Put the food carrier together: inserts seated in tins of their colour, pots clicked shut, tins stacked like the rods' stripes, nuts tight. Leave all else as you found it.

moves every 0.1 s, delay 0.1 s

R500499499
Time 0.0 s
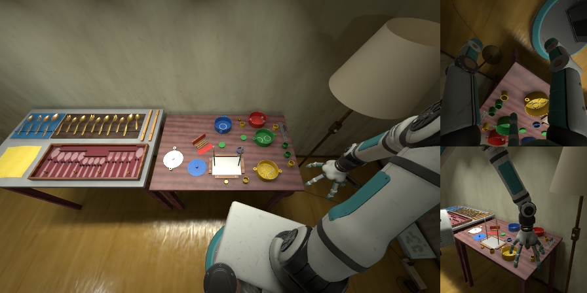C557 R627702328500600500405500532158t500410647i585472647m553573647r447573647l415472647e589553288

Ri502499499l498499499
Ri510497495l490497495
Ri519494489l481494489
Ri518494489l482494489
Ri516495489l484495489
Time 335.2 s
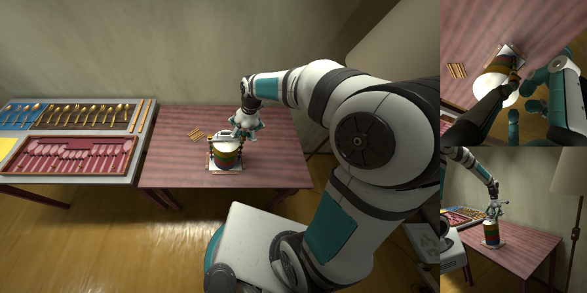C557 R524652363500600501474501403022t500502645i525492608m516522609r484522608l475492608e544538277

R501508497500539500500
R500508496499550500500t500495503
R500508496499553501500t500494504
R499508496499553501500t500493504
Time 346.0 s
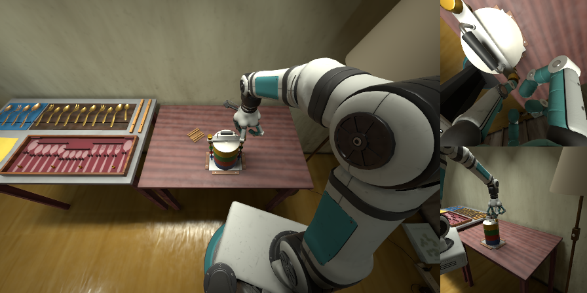C557 R524650363500600500597500524021t500499647i525492608m516522609r484522608l475492608e544538276

R501499499500449500500
R500500499500449500500
R500500499500449500500
R501499499501449500500
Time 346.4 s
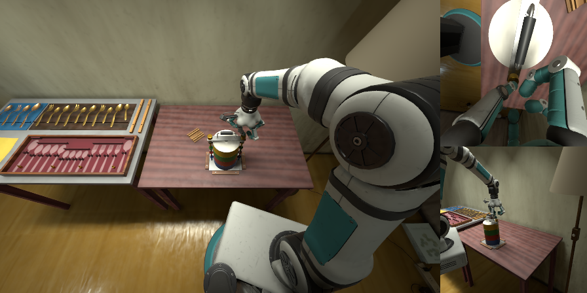C557 R523650363500600500552500586020t500500647i525492608m516522609r484522608l475492608e544538276

R501499498500448500500
R501500498500449500500
R500500499500449500500
R501499499500449500500
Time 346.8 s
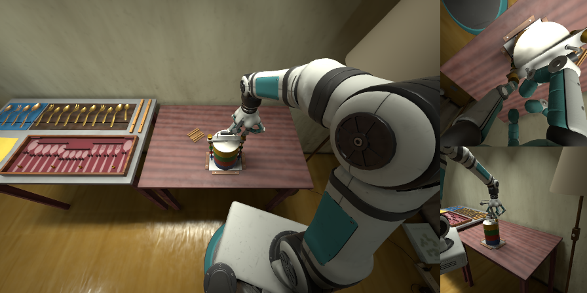C557 R524650363500600500475500597020t500500647i525492608m516522609r484522608l475492608e544538276

R501499499500449500500
R501500499500449500500
R500500498500449500500
R500499498500449500500
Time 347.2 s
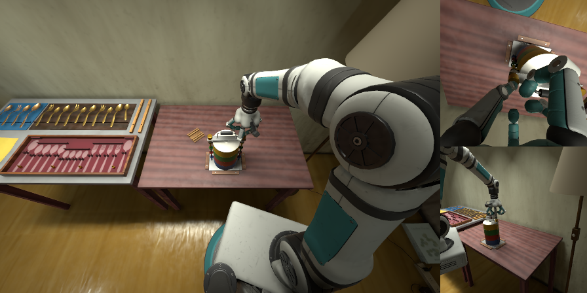C557 R524651363500600500414500551020t500500647i525492608m516522609r484522608l475492608e544538276

R501499499501449500500
R501499499501449500500
R501499499500448500500
R501500499500448500500
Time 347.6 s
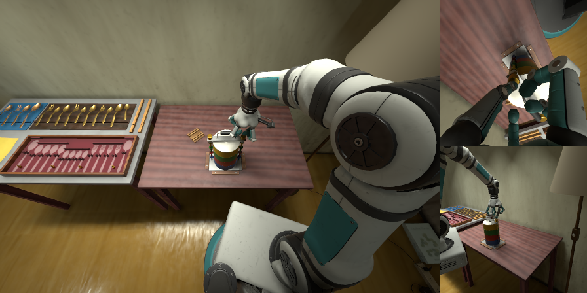C557 R524651363500600500403500474020t500500647i525492608m516522609r484522608l475492608e544538276

R501500499500449500500
R501499498500449500500
R500499498500449500500
R500500499500457500500
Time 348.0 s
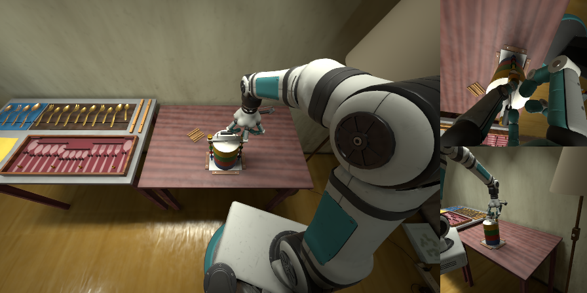C557 R524651363500600500450500413020t500500647i525492608m516522609r484522608l475492608e544538276

R501502499501468500500
R501506499
R501508500500502500500
R501508499499523500500
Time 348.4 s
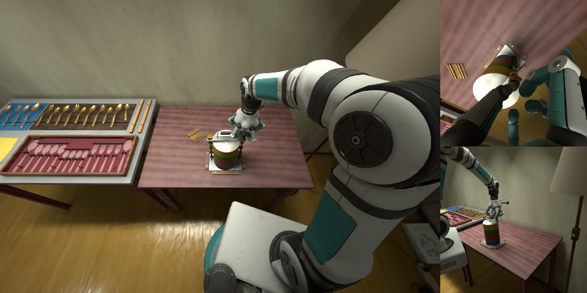C557 R524652364500600501474501404022t500502645i525492608m516522609r484522608l475492608e544538277

R501508497499541500500
R500508496500550500500t500495503
R500507496500553500500
R499507497499553501500t500493504
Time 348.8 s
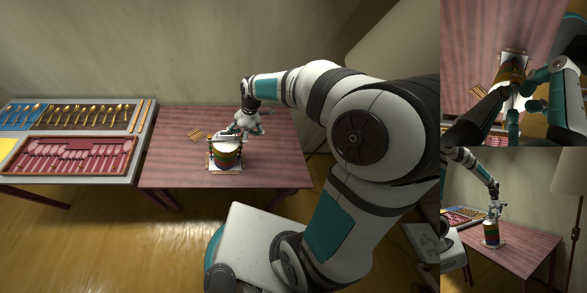C557 R524653364500600501418501442023t500504644i525492608m516522609r484522608l475492608e543538278

R499507498499553501500t500492505
R498508498500553500500t500492505
R498508499500553500500t500491505
R499508499500553501500t500491505
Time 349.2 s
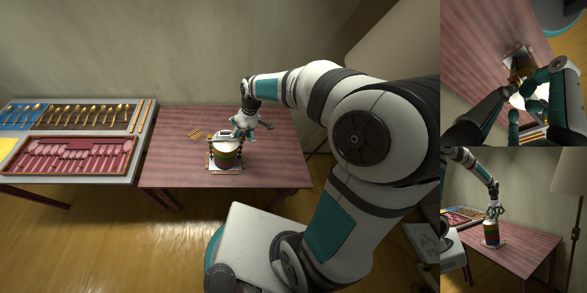C557 R524652363500600501402500518022t500503645i525492608m516522609r484522608l475492608e544538278

R499509500500553501500t500491505
R499509500499553500500t500490505
R499509500499552500500t500491504
R500510500500552500500t500491504
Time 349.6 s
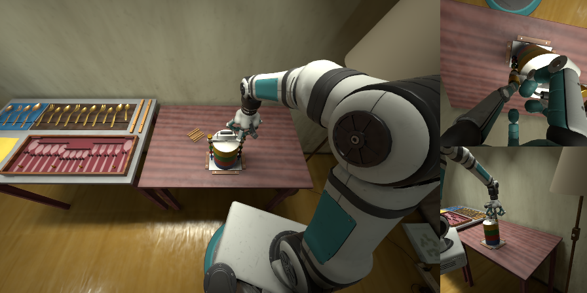C557 R524652363500600500444500583021t500501646i525492608m516522609r484522608l475492608e544538278

R500510500500553500500t500490504
R500509500499553501500t500490505
R500509500499553501500
R500509500500553500500t500492505
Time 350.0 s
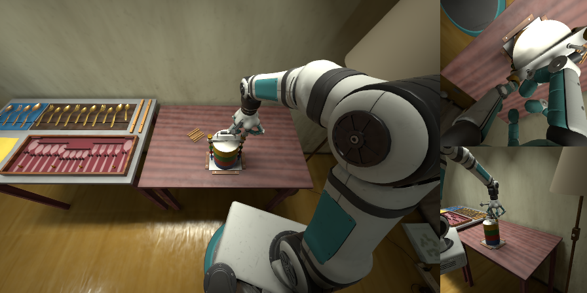C557 R523652363500600500520500598021t500501646i525492608m516522609r484522608l475492608e544538278

R500509499500553500500t500491505
R500509500500553500500t500490505
R501509500499552500500
R501509500499552501500t500489506
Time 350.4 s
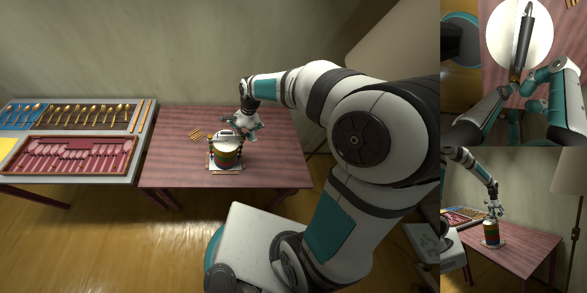C557 R523652363500600500584499555021t500502645i525492608m516522609r484522608l475492608e544538278

R502509500500553501500t500488506
R502509500500553500500
R502509500499553500500
R502509500499553500500t500487506
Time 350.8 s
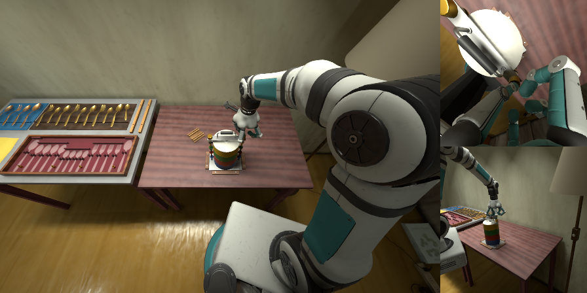C557 R523652364500600500598500479022t500502645i525492608m516522609r484522608l475492608e544538278

R503509499500553500500t500486507
R503509499500549500500
R502509499499542500500t500485507
R502509499499531500500t500486506
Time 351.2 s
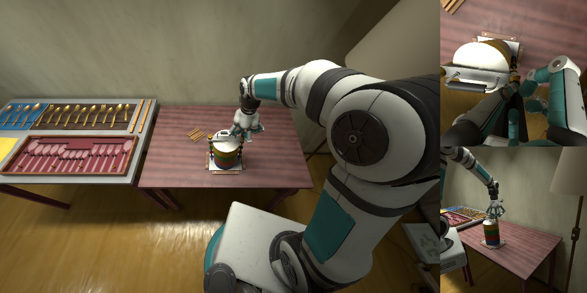C557 R523652364500600501559501420022t500503646i525492608m516522609r484522608l475492608e544538278

R502509498500516500500t500487506
Rt500484507
Rt500483508
hold
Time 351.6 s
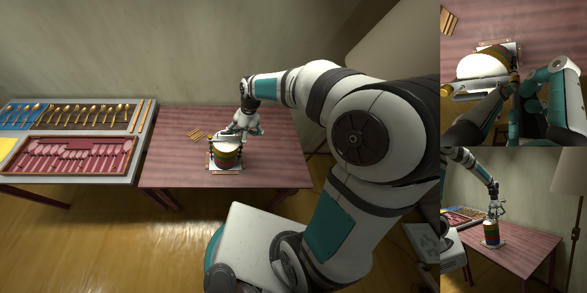C557 R523652364500600501548501412021t500502646i525492608m516522609r484522608l475492608e544538278

R502507498t500483508
R501502498t500482507
R501494499t500482507
R501482500
R501475499t500497501
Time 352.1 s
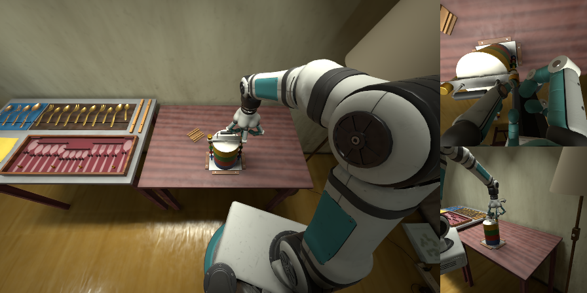C557 R523650363500600500548500412029t500487652i525492608m516522609r484522608l475492608e544537275

R501478498t500511496
R501486498t500514494
Rt500510496
Rt500506497
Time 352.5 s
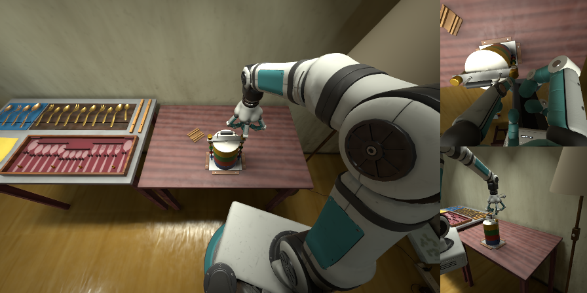C557 R524642363500600501548501412023t500496648i525492608m516522609r484522608l475492608e545536273

hold
hold
hold
R500500499500478500500
R500501499500456500500
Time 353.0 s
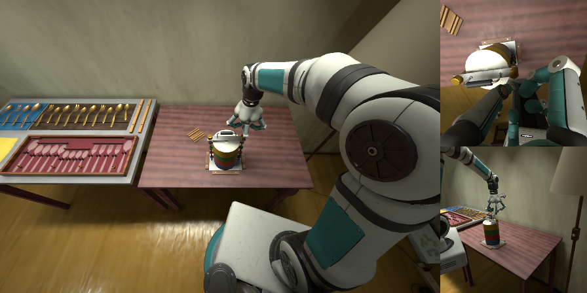C557 R524642363500600500552500415020t500500646i525492608m516522609r484522608l475492608e545536273

R501502499500450500500
R501504499500449500500
R501505499500449500500
R501505498500449500500
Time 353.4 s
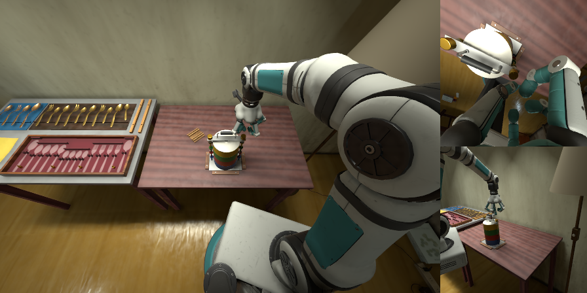C557 R523644363500600500597500475020t500500646i525492608m516522609r484522608l475492608e545537274

R501506498500449500500
R501506499500449500500
R501506499500448500500
R501506498500448500500
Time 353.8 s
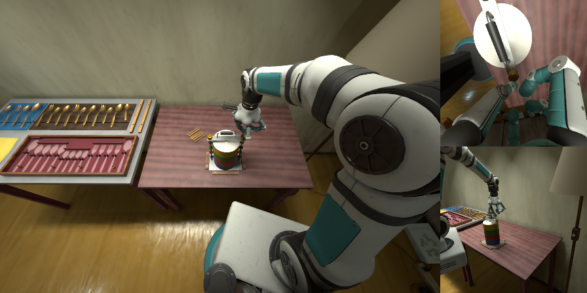C557 R524647363500600500586500551020t500500646i525492608m516522609r484522608l475492608e544537275

R501506498500449500500
R501505498500449500500
R501505499500449500500
R500503499500449500500
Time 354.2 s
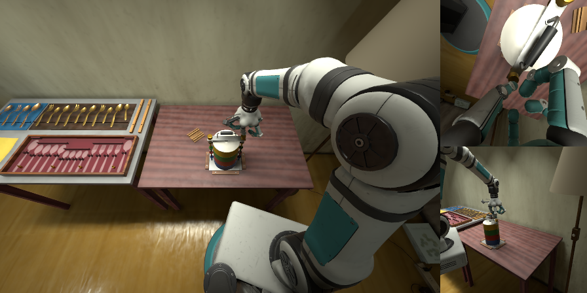C557 R524650363500600500524500597020t500500646i525492608m516522609r484522608l475492608e544538276

R500502499500449500500
R501502498500455500500
R501502498500466500500
R501505499500483500500
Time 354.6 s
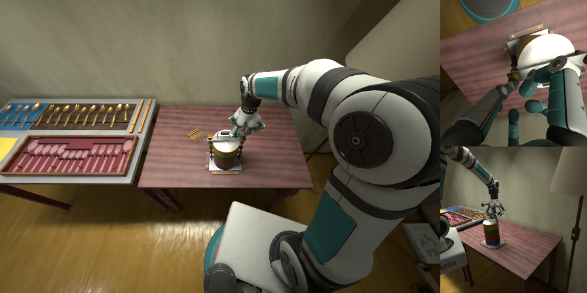C557 R524651363500600500454500589020t500500646i525492608m516522609r484522608l475492608e544538277

R501510498500501500500
R501510498501521501500
R500510499500539501500
R499510501500549500500
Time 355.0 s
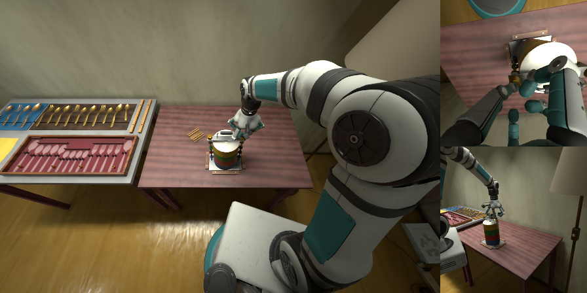C557 R524653363500600501466499594023t500504644i525492608m516522609r484522608l475492608e544538278

R499509501500552500500t500495504
R500509501500553500500t500493505
R501509502499553500500t500493505
R501509502499552501500t500492505i501500500
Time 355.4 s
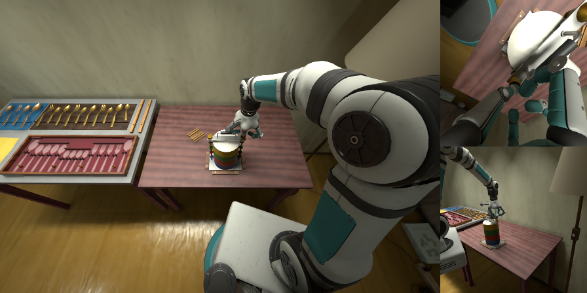C557 R523653363500600501542499591024t500506643i525491608m516522609r484522608l475492608e544538278

R502509501499552500500t500489506
R502509500499552500500t500488506
R502509500500552500500t500487507
R502509500500553500500t500485508
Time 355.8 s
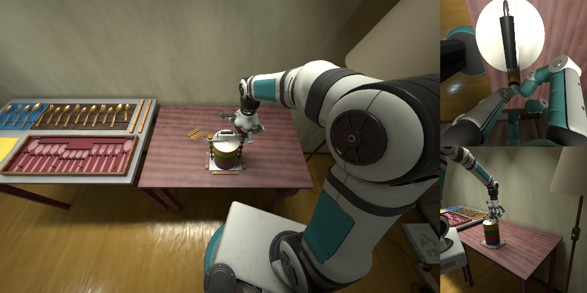C557 R523653363500600501594500535025t500507643i526491608m516522609r484522608l475492608e544538278

R502509499499553501500t500486508
R502509499499552501500
R502509499499552500500t500485508
R502509498500552500500
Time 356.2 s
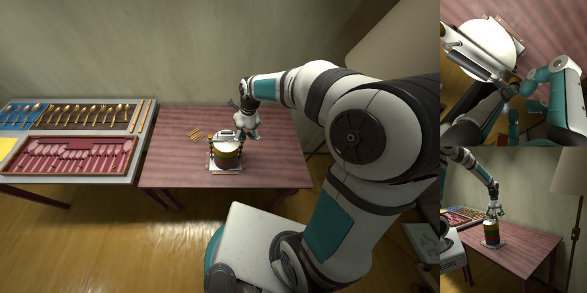C557 R523653364500600500591500458025t500507643i526491608m516522609r484522608l475492608e543538279

R502509498500545500500t500483509
R502508497499536501500t500482509
R501508497499522501500t500481510
Rt500480510
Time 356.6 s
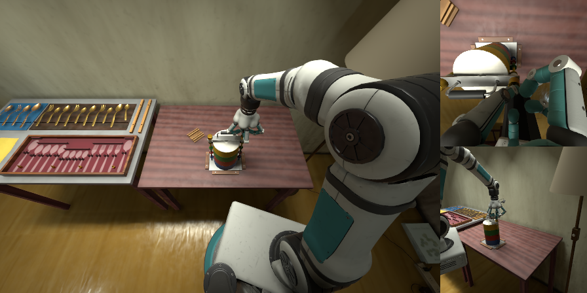C557 R523653364500600500551500414025t500507643i526491608m516522609r484522608l475492608e543539279

R500509497500502500500t500479510
Rt500478510
Rt500476510
R500506498
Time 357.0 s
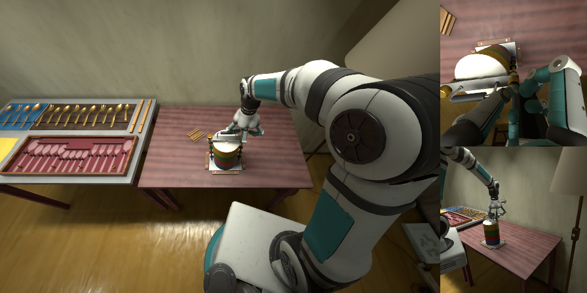C557 R523653364500600501548500412024t500506643i526491608m516522609r484522608l475492608e543538279

R500498498t500474511
R499491499500495500500
R499493500500475500500t500477509
R501498500500457500500t500497502
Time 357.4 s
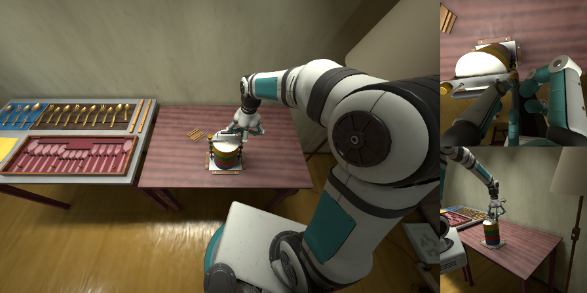C557 R523651363500600500556500417031t500483653i526491608m516522609r484522608l475492608e544538277

R502499499500450500500t500515495
R501499498500449501500t500520493
R501499498500448501500t500514494
R501499498500448500500t500507496
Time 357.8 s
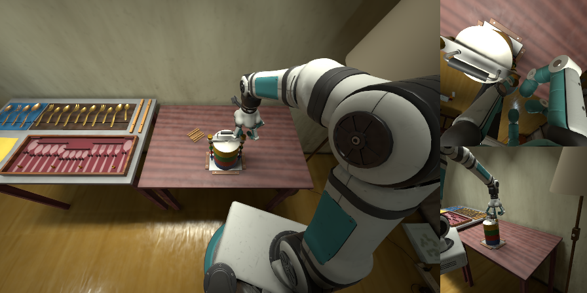C557 R524651363500600500598500479023t500495649i526491608m516522609r484522608l475492608e544538277

R501499499500449500500t500503498
R501500499500449500500
R501500498500449500500
R501499498500449500500
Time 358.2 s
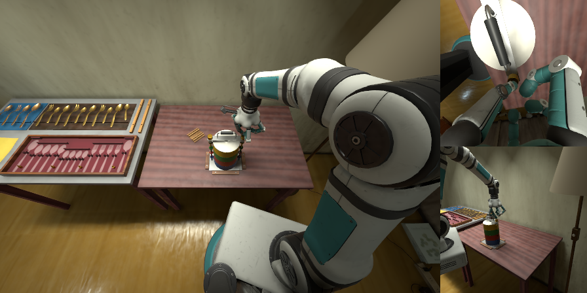C557 R524651363500600500584500555020t500500646i526491608m516522609r484522608l475492608e544538277

R501499499500449500500
R501500499500449500500
R501500498500449500500
R501499498500449500500
